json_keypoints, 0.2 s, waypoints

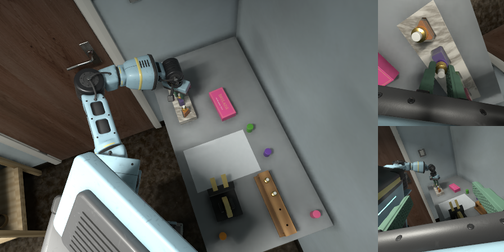R 379 -51 442, -15 99 -7, 99 15 -2, 110. L 137 691 94, -1 1 -100, -95 31 1, 20. Base. Camera 365 127 1171, -14 36 -92, 99 11 -11
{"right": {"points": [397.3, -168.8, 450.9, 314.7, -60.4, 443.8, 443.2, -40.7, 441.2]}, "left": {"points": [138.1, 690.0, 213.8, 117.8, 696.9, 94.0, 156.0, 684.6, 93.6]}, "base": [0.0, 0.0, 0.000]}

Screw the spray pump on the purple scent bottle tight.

{"right": {"points": [397.3, -168.6, 450.9, 314.7, -60.2, 443.8, 443.1, -40.4, 441.1]}, "left": {"points": [139.9, 690.6, 213.9, 120.6, 708.8, 94.2, 156.2, 673.4, 93.6]}, "base": [-0.1, 0.1, 0.000]}
